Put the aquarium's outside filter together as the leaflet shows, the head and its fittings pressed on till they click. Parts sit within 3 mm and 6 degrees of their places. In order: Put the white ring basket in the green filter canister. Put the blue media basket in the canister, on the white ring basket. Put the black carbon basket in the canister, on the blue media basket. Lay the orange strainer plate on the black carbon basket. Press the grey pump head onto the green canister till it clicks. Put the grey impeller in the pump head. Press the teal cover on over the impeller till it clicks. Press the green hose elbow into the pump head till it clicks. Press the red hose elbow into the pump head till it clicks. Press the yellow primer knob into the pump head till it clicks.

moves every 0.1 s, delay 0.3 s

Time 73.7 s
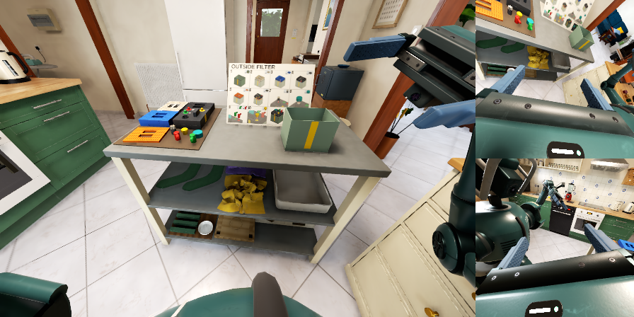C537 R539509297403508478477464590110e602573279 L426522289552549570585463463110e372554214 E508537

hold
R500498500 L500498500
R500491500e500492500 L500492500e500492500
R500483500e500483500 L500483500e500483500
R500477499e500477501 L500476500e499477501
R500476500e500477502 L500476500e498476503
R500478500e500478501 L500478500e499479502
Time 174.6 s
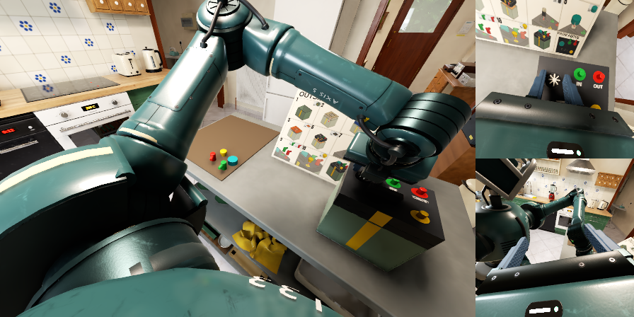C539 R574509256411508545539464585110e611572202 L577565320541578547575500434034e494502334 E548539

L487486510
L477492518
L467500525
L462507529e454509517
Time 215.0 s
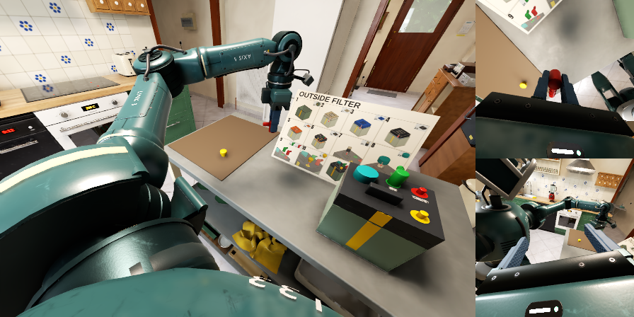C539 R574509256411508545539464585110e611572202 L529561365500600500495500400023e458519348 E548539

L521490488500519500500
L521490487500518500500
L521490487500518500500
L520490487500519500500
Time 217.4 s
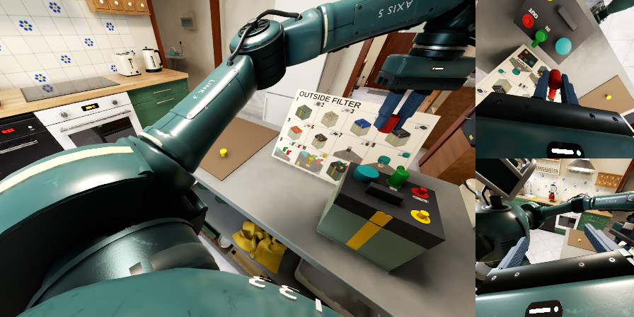C539 R574508256411508545539464585110e611572203 L582541327500600500402500518023e511509327 E548539

L523511474500518500500
L524519472500518500500
L521531474500516499500
L516540480500512499500
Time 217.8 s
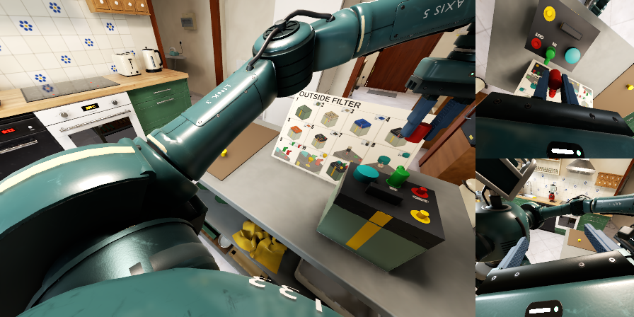C539 R574508256411508545539464585110e611572203 L589542319500600500409500541023e518510321 E548539

L508537489500507500500
L503528495500503500500
L501515499
L500505500
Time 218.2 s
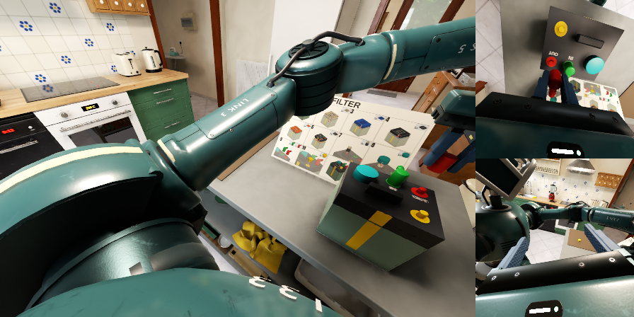C539 R574508256411508545539464585110e611572203 L599556308500600500422500562023e526518316 E548539

hold
hold
hold
L500502500499501500500
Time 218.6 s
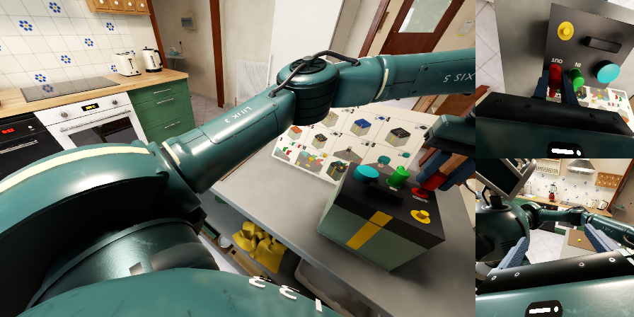C539 R574508256411508545539464585110e611572203 L599562307500600500423500563023e526520317 E548539

L501505501499503500500
L501507501500502500500
L500507500
L500505500
L500503500
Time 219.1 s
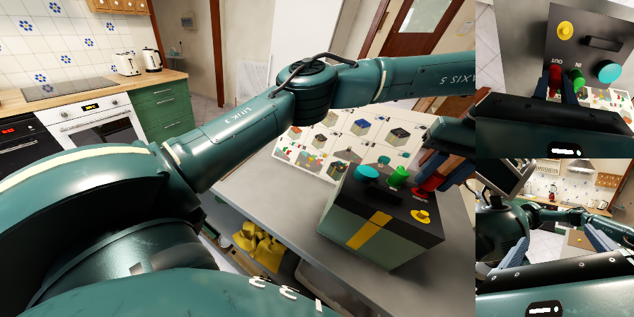C539 R574508256411508545539464585110e611572203 L599564307500600500424500565023e526521317 E548539

hold
hold
L499501499
L498500498
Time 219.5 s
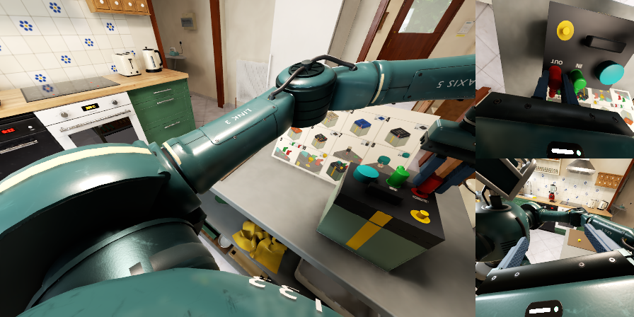C539 R574508256411508545539464585110e611572203 L599565307500600500424500565023e526521317 E548539

L500499498
L502499498
L503500500
L503500502
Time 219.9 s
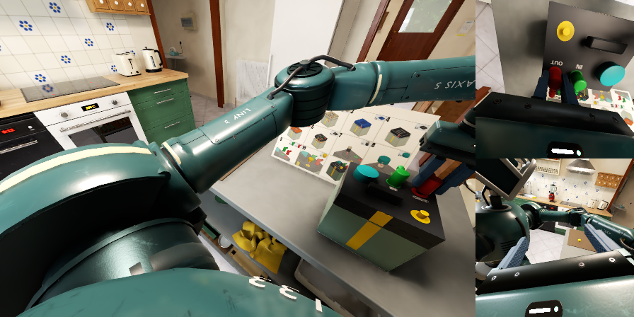C539 R574508256411508545539464585110e611572202 L599565307501600500424500565023e525521318 E548539

L502500503
L500500504
L499500503
L497500502
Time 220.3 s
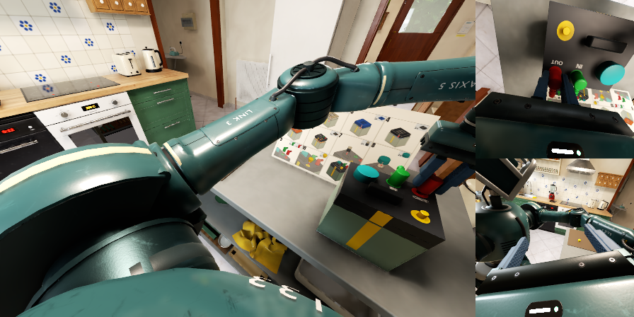C539 R574508256411508545539464585110e611572203 L599565307499600500424500565023e527522317 E548539

L498500500
L499500498
L500500499
L501500501
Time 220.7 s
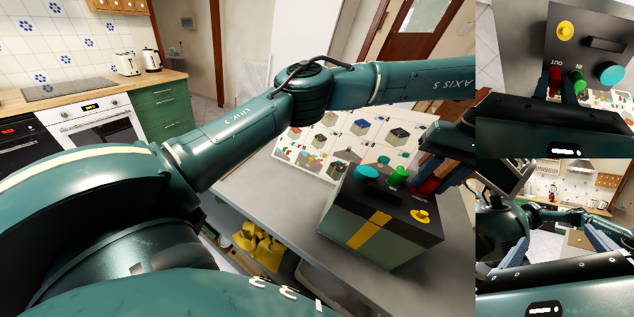C539 R574508256411507545539464585110e611572203 L599565307501600499424501565023e525522318 E548539

hold
hold
L500503501
L500507500
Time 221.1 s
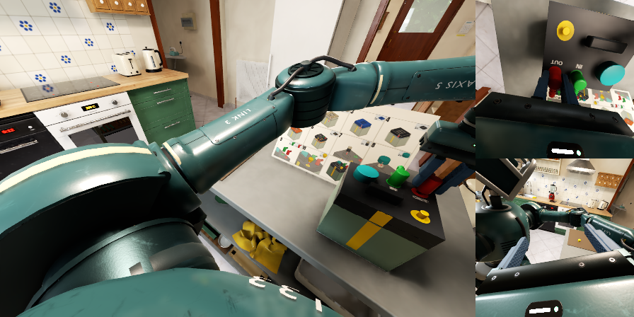C539 R574508256411508545539464585110e611572203 L599565307500600500424500565023e526522318 E548539

L500510500
L500510500
L500512501e500502502
L500516501
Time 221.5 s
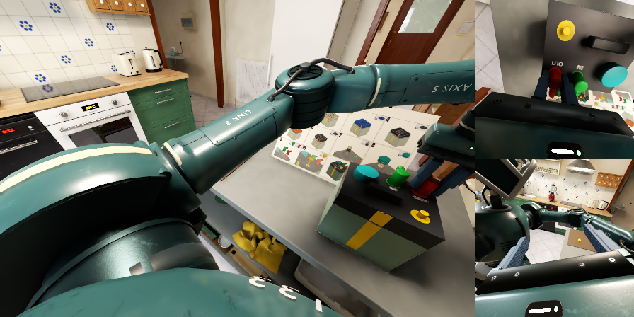C539 R574508256411508545539464585110e611572203 L599567307500600500424500565023e526523318 E548539

L500520501
L500522501
L500523501
hold
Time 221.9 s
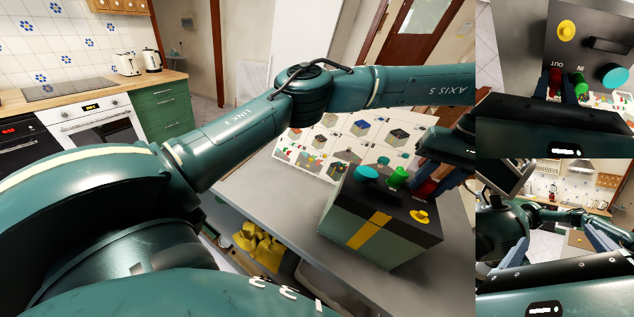C539 R574509256411508545539464584110e612573203 L600568308502600500424501565023e526522319 E548539

hold
L500516501
L500510500
L500503500
L499498500
L499497500
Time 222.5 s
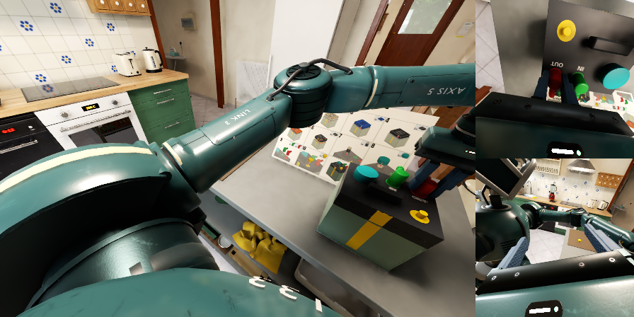C539 R574509256411508545539464584110e612573203 L600568308502600500424501565023e526522319 E548539

hold
hold
L500498500
L500499500500500501510
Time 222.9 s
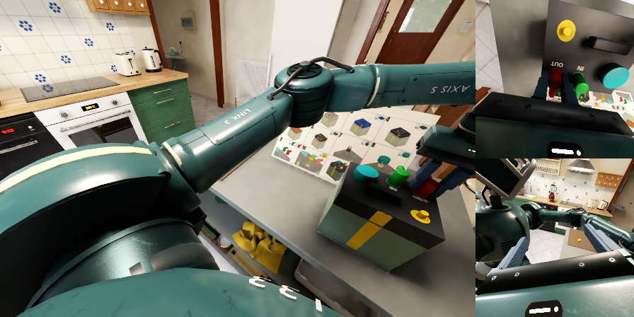C539 R574508256411507545540464585110e611572202 L599567307501600500424500565023e525522318 E548539

hold
hold
hold
L500500500
L500490500
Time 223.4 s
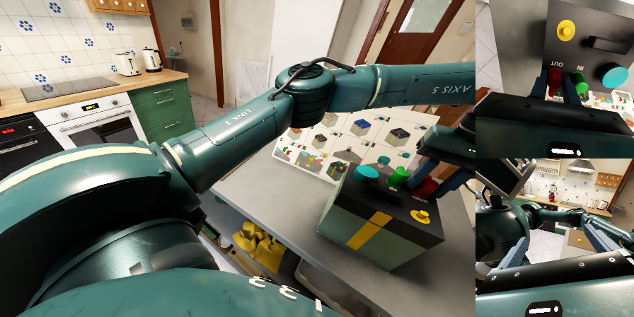C539 R574508256411508545539464585110e611572203 L599567307500600500424500565033e526522318 E548539

L499479501
L493472505500499499500
L484471511499497499500
L472479520498493498500
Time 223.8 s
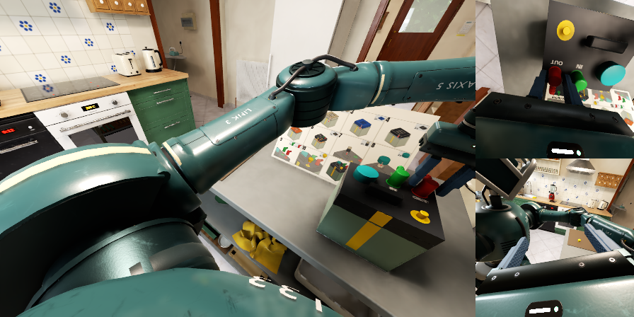C539 R574509256411508545539464585110e611572202 L599564307500600500424500565033e526521317 E548539

L464489526497488497500
L463497526496485497500
L468500522495483496500
L473502519495483496500
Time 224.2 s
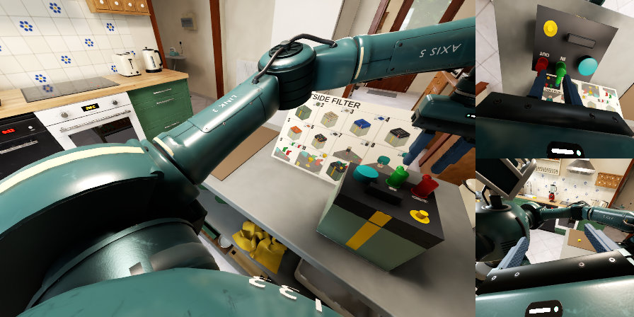C539 R574509256411507545540464585110e611572203 L588554315503600498418504557033e514515328 E548539

L476503518495483496500
L478504516495482496500
L479505515496482497513e468503515
L479505515496483496500
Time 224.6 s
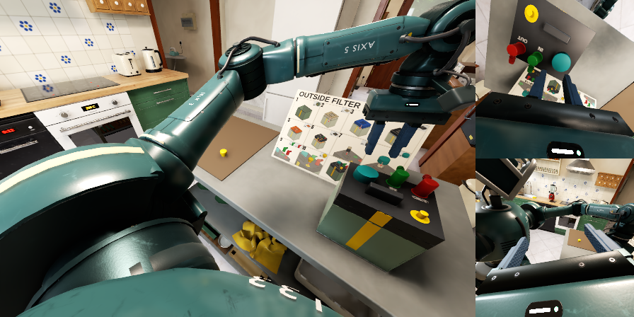C539 R574509256411507545540464585110e611572202 L576554324511599493407513534033e498517340 E548539

L479504516495483496500
L479504516495483496500
L479505516496482496500
L479506516496482496500
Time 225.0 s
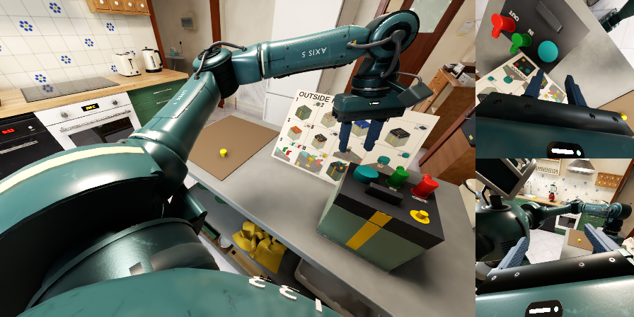C539 R574509256411508545539464585110e611572202 L567556330520598490402520507046e484520346 E548539

L479506516495483496500
L480506517495483496500
L480506517496483496500
L479506516496482496500
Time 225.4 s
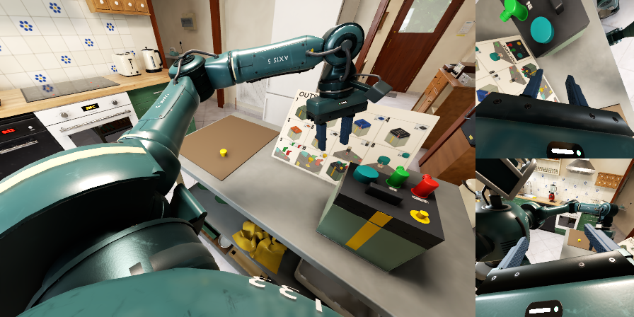C539 R574509256411508545539464585110e611572202 L558559337528595490405526480046e470524350 E548539

L479506516496482496500
L480506516496483496500
L480507516495483496500
L479507517495483496500e468505494
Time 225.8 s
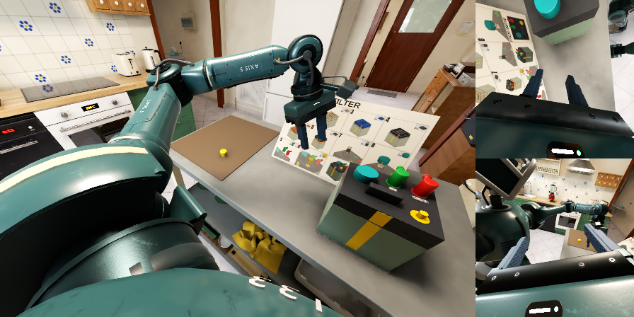C539 R574509256411508545539464585110e611572202 L549561344537593493416530455046e456528350 E548539

L479507517496482496500e469505493
L480506517496482495500
L480507517496483496500
L479508517496483496500
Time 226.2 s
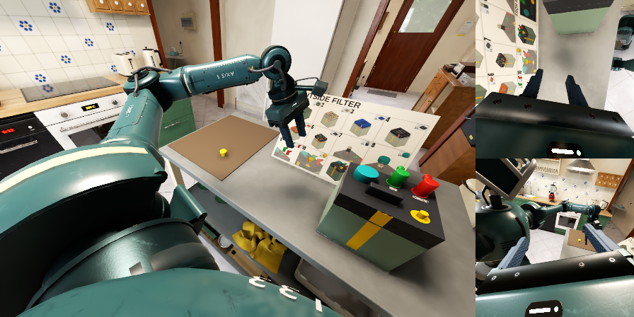C539 R574508256411508545539464585110e611572203 L540564351544590498433531433046e443531348 E548539

L479508517495482496500
L479508517495482496500
L479508517496483496500
L479509517496483496500
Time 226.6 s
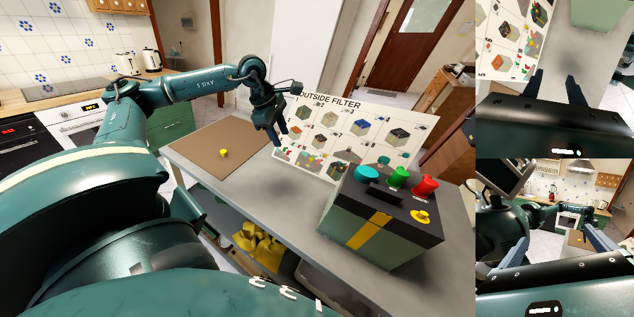C539 R574509256411508545539464585110e611572202 L532567358549587504452530418046e434534345 E548539

L479509517496482495500
L479509517496482495500
L479509517495483496500
L479509517495483496500
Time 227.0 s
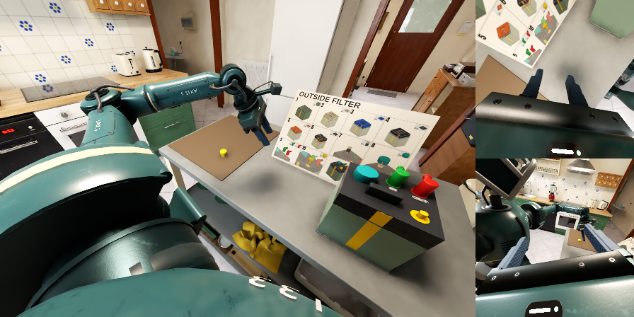C539 R574509256411508545539464585110e611572202 L521571366553584513481526405046e421538339 E548539

L479510517496482496500
L479510516496482496500
L479510517496483496500
L479511517496483496500
